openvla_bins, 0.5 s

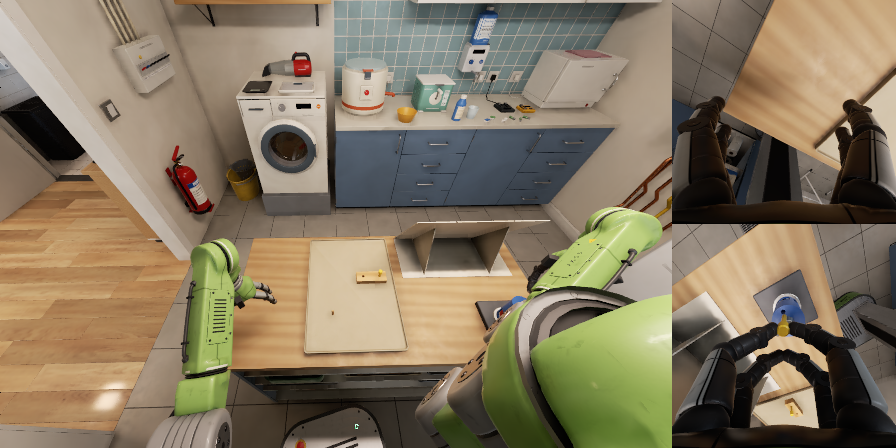R 553 182 646, 0 68 73, -40 67 -62, 8, tips 18 -12 146, 18 12 146, -18 4 146, -18 -6 146. L -257 247 690, 0 68 73, 83 -40 38, 126, tips 18 74 147, 18 -74 147, -18 -74 147, -18 74 147. Base. Camera 1652, 0 -68 -73

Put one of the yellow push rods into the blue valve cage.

128 139 140 131 130 126 0 128 128 128 128 128 128 128 128 128 128 128 128 128 128 128 128 128 128 255 128 128 128 128 128 128 128 128 128 128 128 128 128 128 128
